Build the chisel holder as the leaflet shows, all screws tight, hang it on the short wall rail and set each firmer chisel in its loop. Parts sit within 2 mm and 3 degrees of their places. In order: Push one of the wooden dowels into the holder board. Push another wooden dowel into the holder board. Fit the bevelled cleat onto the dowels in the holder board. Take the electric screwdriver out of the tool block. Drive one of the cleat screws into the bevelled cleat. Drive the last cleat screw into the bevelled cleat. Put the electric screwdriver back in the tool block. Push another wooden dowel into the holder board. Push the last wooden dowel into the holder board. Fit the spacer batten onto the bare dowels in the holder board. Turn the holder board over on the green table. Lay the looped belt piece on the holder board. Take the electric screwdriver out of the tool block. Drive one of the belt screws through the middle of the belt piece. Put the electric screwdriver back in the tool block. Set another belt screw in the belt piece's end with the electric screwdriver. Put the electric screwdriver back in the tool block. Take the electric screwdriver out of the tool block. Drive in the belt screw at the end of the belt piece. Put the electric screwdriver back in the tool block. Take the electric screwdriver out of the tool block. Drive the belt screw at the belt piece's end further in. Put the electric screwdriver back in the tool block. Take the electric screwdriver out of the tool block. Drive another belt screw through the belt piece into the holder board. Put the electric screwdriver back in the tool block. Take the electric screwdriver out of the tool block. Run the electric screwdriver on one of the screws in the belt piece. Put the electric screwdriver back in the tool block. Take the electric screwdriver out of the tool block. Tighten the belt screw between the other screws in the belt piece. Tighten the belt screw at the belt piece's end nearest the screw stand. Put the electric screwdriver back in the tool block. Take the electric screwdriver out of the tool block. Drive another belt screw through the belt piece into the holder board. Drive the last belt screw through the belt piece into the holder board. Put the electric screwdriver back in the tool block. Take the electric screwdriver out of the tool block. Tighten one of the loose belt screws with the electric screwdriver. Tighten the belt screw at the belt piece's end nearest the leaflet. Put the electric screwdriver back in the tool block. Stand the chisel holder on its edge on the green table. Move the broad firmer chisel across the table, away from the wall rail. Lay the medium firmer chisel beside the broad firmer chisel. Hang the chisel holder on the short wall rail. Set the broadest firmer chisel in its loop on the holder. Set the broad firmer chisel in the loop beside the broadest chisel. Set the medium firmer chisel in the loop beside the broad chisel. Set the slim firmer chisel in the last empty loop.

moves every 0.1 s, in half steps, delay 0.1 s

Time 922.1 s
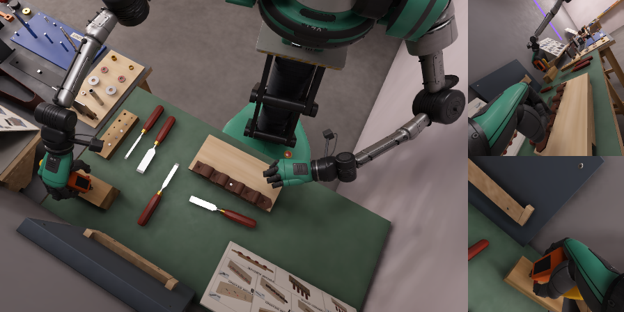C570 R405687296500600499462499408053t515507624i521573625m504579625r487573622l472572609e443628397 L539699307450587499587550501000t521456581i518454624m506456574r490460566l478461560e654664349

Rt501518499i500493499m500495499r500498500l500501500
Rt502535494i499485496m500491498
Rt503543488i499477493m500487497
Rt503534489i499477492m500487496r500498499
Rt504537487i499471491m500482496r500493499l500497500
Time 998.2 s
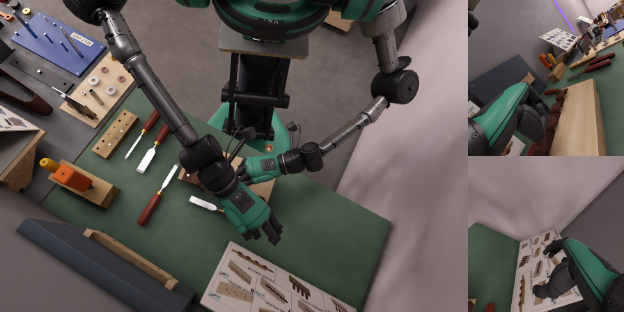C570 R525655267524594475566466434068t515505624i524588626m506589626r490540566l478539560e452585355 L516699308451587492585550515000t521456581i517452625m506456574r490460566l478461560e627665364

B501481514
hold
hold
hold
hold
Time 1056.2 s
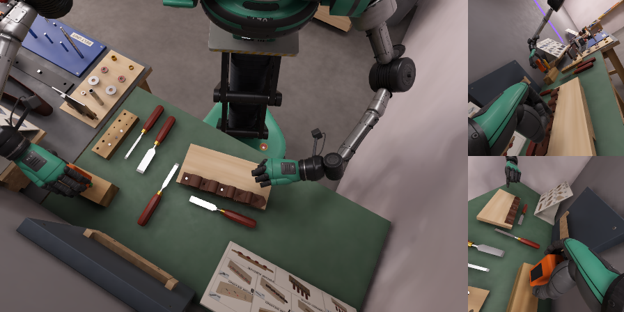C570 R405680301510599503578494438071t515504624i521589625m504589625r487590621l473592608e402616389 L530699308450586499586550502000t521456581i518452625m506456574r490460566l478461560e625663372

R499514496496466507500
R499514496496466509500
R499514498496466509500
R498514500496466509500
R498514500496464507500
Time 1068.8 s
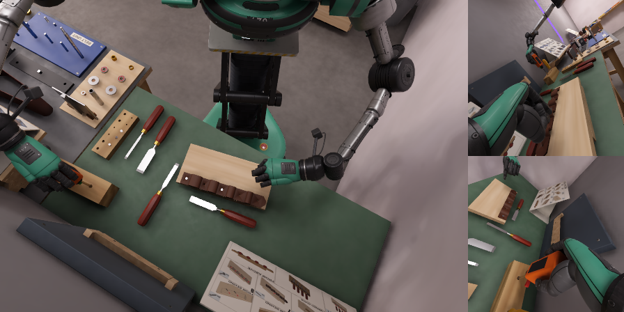C570 R404671299498600492578496437038t515517624i521570625m504570625r487567621l472565609e400614396 L530699308450586499586550502000t521456581i518452625m506456574r490460566l478461560e625663372

R500540498
R500552498
R500546498
R500532500
R501516502
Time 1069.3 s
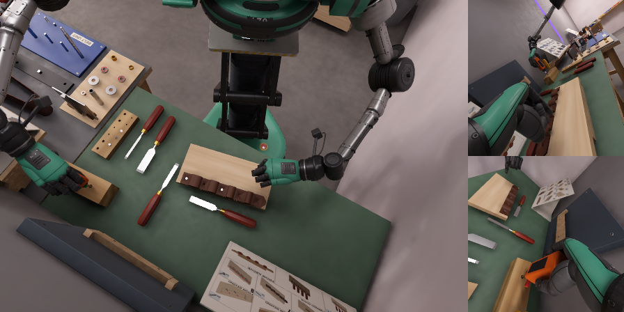C570 R404681298498600492578496437038t515517624i521570625m504570625r487567621l472565609e401616394 L530699308450586499586550502000t521456581i518452625m506456574r490460566l478461560e625663372

R501508502
R502506500
hold
R500500500
hold
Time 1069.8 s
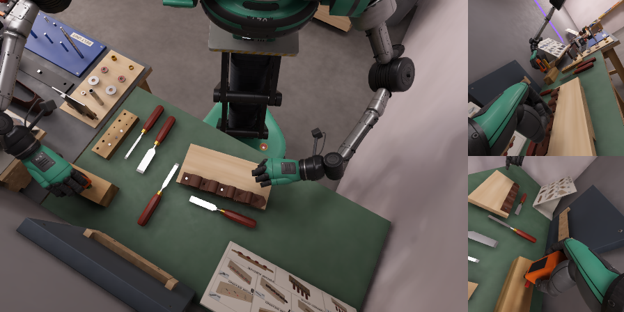C570 R404684298498600492578496437038t515517624i521570625m504570625r487567621l472565609e401616393 L530699308450586499586550502000t521456581i518452625m506456574r490460566l478461560e625663372

hold
R500502502t500506500i500497500
Rt500502500i500499500m500499500r501500500
Rt500499500i500501500m500501500r500501500l500501500
Rt500499500i500502500m500502500r500502500l500502500
Rt500498500i500502500m500502500r500502500l500503500
Rt500498500i500503500m500503500r500503500l500503500
Rt500495500i500507500m500507500r500507500l500507500
Rt500491500i500512500m500513500r500517500l500516500
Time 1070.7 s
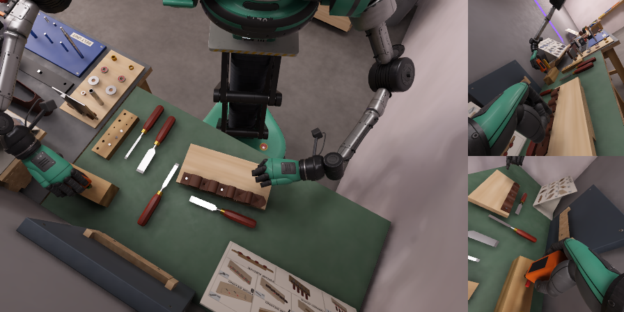C570 R404684298498600492578496437044t515514624i521573625m504573625r487569621l472568609e401616394 L530699308450586499586550502000t521456581i518452625m506456574r490460566l478461560e625663372

Rt500489500i500514500m500514500r500518500l499521499
Rt500494500m500510500r500513500l500516499
hold
hold
hold
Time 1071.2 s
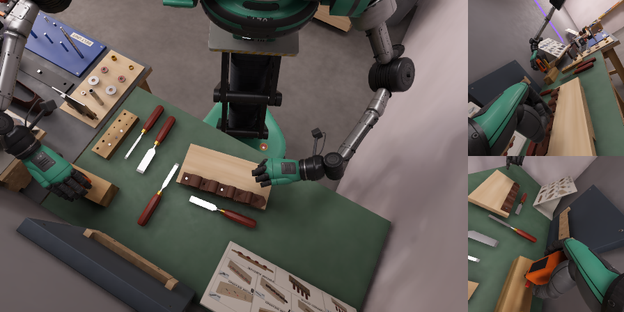C570 R404684298498600492578496437070t515504625i521589625m504589625r487589622l472591609e401616394 L530699308450586499586550502000t521456581i518452625m506456574r490460566l478461560e625663372

hold
R498506500509500498500
R494514501517500496500
R494516501515500495500
R498512501
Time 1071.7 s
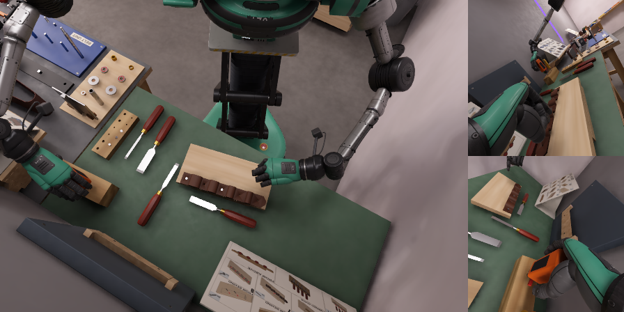C570 R403686299500600499578499437070t515504625i521589625m504589625r487590622l472590609e402617390 L530699308450586499586550502000t521456581i518452625m506456574r490460566l478461560e625663372

R500506502
R500502502
hold
hold
hold
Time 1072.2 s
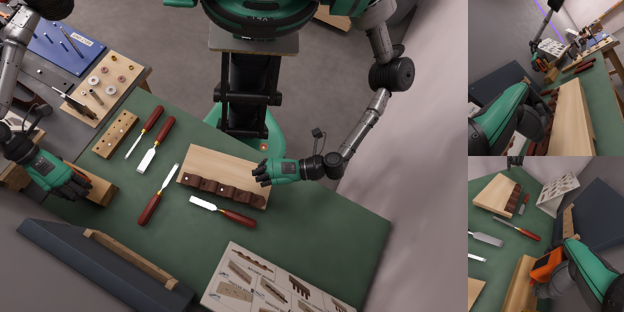C570 R403687299501600500578500437070t515504625i521589625m504589625r487590622l472590609e403617388 L530699308450586499586550502000t521456581i518452625m506456574r490460566l478461560e625663372

hold
R498500501t500502500i500497500m500497500r500497500l500498500
R497500503t500508500i500491500m500492500r500492500l500493500
Rt500512500i500488500m500488500r500488500l500490500
Rt500511500i500488500m500488500r500488500
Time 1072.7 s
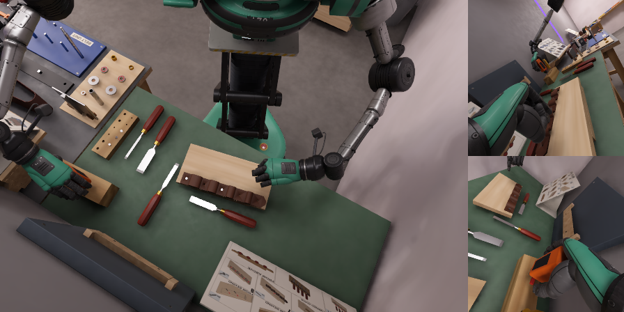C570 R403687299501600501578500437059t515509625i521583625m504584625r487584622l473583610e403617389 L530699308450586499586550502000t521456581i518452625m506456574r490460566l478461560e625663372

Rt500498500i500495500m500495500r500495500l500498499
Ri500495500m500495500r500495500l500496500
Rt501515498i500493499m500497499r500495500l500494500
Rt503535492i500486497m500493498
Rt504544485i499479494m500489496
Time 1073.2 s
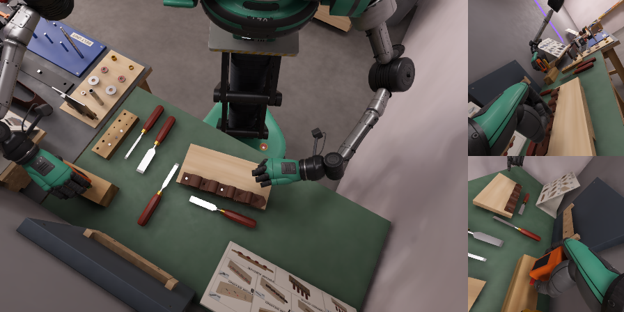C570 R403687299501600500578499437039t515520624i521574625m504574625r487572622l473574609e403617389 L530699308450586499586550502000t521456581i518452625m506456574r490460566l478461560e625663372

Rt502529491i499480495
Rt502526492m500486496r500495500l500496500
Rt501521494i500483496m500490498r500494500 L500500500
Rt500514497i500487498m501493499r501497499
Rt500510498i500490498m501494499r501497499
Rt499506499i500492499m500495499l500499500
